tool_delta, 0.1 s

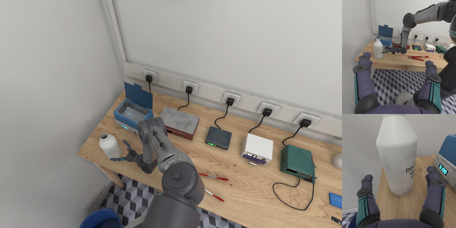R -243 784 353, -88 17 45, 45 0 89, 83, tips 0 -50 96, 8 49 96, -8 49 97. L -309 566 -38, 42 14 90, 91 -8 -42, 83, tips 0 50 96, 8 -49 97, -8 -49 97. Camera 876, 0 81 58, 100 0 0

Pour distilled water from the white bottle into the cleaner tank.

R495499530500500500500t500500500m500500500
